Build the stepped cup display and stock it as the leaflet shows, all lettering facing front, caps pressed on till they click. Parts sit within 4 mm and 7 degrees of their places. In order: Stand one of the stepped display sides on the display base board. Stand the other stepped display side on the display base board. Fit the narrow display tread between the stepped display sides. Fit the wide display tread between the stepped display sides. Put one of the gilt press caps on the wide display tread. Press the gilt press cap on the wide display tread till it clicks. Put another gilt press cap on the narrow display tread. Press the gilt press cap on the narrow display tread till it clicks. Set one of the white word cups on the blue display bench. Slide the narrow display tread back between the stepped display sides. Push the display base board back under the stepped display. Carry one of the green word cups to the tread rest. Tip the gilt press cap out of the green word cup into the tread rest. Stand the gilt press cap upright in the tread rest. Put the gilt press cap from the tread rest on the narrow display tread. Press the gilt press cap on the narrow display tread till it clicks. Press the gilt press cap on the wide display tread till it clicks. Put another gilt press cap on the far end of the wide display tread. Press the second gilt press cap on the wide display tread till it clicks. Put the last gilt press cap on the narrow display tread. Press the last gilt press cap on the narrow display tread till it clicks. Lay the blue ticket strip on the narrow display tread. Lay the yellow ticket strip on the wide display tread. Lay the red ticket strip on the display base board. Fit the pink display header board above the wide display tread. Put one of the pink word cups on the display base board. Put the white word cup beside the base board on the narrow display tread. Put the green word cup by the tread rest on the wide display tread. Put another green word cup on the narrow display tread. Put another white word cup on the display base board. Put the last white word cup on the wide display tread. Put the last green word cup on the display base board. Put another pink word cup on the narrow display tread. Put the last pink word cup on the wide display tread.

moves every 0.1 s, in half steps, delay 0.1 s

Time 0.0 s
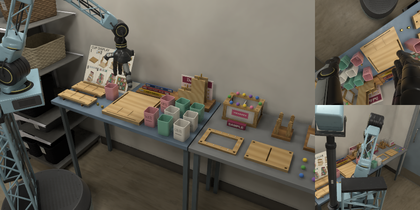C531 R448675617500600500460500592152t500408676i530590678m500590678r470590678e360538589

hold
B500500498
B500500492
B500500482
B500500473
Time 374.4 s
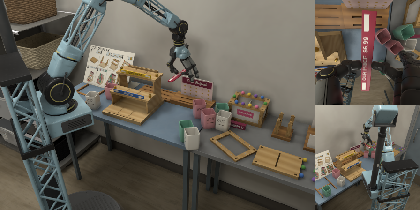C531 R528681630504600497584495446022t500474658i530595676m500520660r470595676e443550583

R509542404500464500500
R505544408500464500500
R505542408500464500500
R505542406502464502500
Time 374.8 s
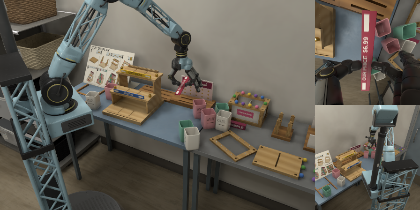C531 R531690611505600499595495471022t500474658i530595676m500520660r470595676e447548571

R507544406502464502500
R506542412500464500500
R503542421500464500500
R505550433500472500500
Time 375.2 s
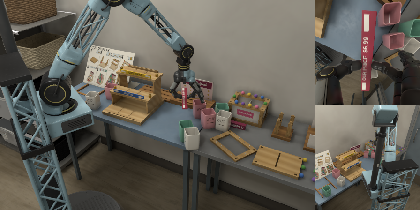C531 R532700589504600501600496501022t500474658i530595676m500520660r470595676e454550557

R504562445500482500500
R503568465500490500500
R500564486
R497552496
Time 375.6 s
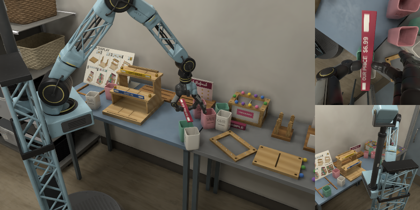C531 R533711580504600502599496513022t500474658i530595676m500520660r470595676e460555553

R498538500
R500524498
R500514498
R500508500
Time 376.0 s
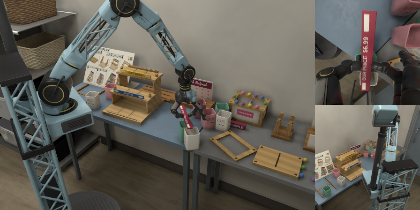C531 R533720579504600502599496513022t500474658i530595676m500520660r470595676e465559554

R498506502
hold
hold
hold
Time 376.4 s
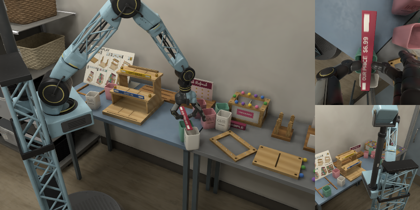C531 R533722579504600502599496513022t500474658i530595676m500520660r470595676e466560555

R498510498500502500500
R496522499
R496526499
R498520500
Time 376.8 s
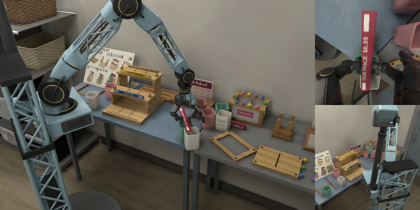C531 R532725579504600502599496512022t500474658i530595676m500520660r470595676e468562556

hold
hold
hold
hold
hold
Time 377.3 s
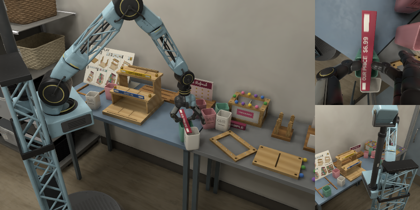C531 R532727579504600502599496512022t500474658i530595676m500520660r470595676e468562556

R500498500
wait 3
Rt500502499m500497498
Rt500499500m500499500
Rm500501500
hold
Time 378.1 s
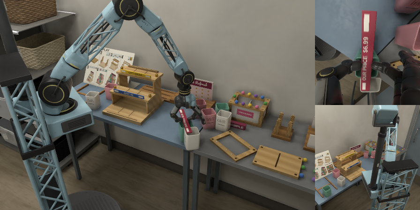C531 R532726579504600502599496512022t500474658i530595676m500519660r470595676e468562556

Rt500498500i500504498m500503500r500504498
Rt500495500i500516491m500507500r500516491
Rt500492501i500522487m500510500r500520489
Ri500521486m500509500r500520488
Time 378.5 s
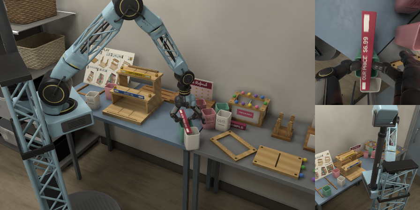C531 R532726579504600502599496512029t500471658i530604672m500524660r470603672e468562556

Rt500496500i500514489r500515489
Ri500508493r500509492
Ri500505496r500506495
Ri500503497r500504497
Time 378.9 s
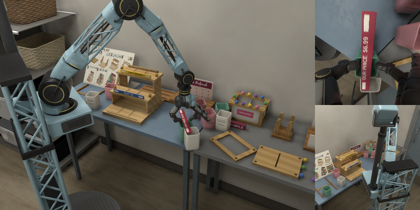C531 R532726579504600502599496512041t500466658i530621660m500531660r470620661e468562556

Rr500502498
Ri500501499
Rr500502498
R500490500
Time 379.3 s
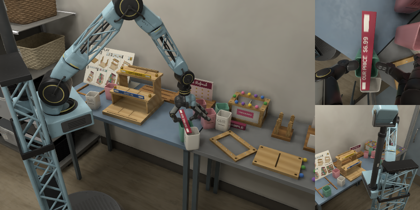C531 R532726579504600502599496512042t500466658i530624657m500531660r470622660e468562556

R498470500
R494458499501500496500
R484460498502500488500
R471466496501500480500
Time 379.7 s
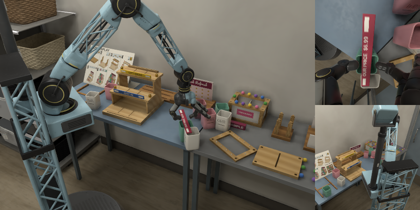C531 R531720579507600502599493512042t500466658i530625657m500531660r470623658e462557555

R459464496502500471500
R453464494504500467500
R455468494504500467500
R461472495502500471500
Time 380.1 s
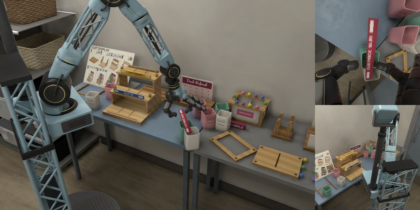C531 R523713578527596505595473512042t500466658i530625657m500531660r470623658e447546561

R471478498501500480500
R480484499502500486500
R492494497
hold
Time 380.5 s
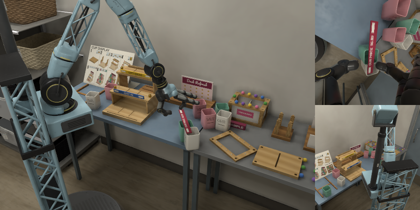C531 R518709577540591506591459511042t500466658i530625657m500531660r470623658e440542566

hold
hold
Rt500500501i500499501m500501500r500502498
Rt500493509i500494505m500507507r500497503
Rt500476518i500483513m500527517r500486511
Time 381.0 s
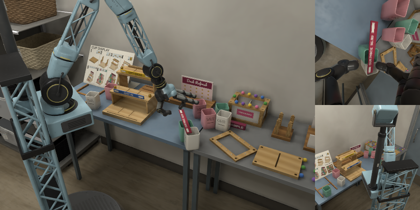C531 R518709577540591506591459511045t500465660i530624658m500533662r470622659e440543566

Rt500457519i500474517m500541518r500475516
Rt500454511i500472516m500545510r500478513
Rr500487507
Rt500482498r500498500
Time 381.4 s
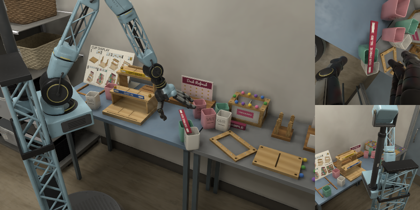C531 R518709577540591506591459511141t500417678i530594676m500582679r470593679e440543566

Rt500490498m500509499
Rt500494498m500506499
Rt500499499i500497501m500498500r500498498
R498502502499500496500t500505499i500493501m500492500r500495498
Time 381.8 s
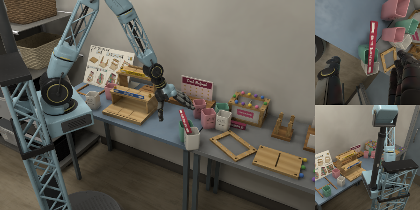C531 R518709577540591506591459511152t500409677i530591678m500590678r470590680e440543566

R499506504501500492500t500508499i500490500m500489500r500491498
R497508506501500490500t500510499i500489500m500490499r500492498e493508539
R499506504501500490500t500510500i500490500m500490500r500492499e492508544
R497506505501500490500t500509500i500490500m500490500r500491500
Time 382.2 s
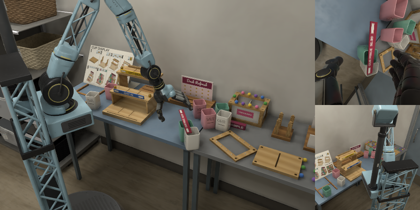C531 R518710578546589507588454511132t500420676i530578678m500575678r470578679e439544573

R497506505501500490500t500507500i500489500m500489500r500490500
R499508504501500490500t500506500i500489500m500489500r500490500
R499506504501500490500t500506500i500489500m500489500r500489500
R497506505501500490500t500507500i500489500m500489500r500489500
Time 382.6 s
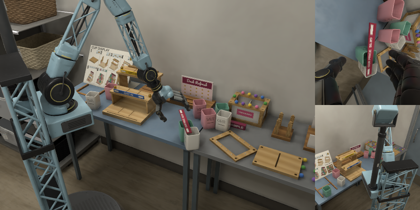C531 R518711579552585508584447511111t500428676i530565678m500562678r470566678e439546580

R497506505501500490500t500508500i500489500m500489500r500489500
R499508504501500490500t500509500i500489500m500489500r500489500
R499508504501500490500t500509500i500489500m500488500r500489500
R497506505501500490500t500510500i500488500m500488500r500489500
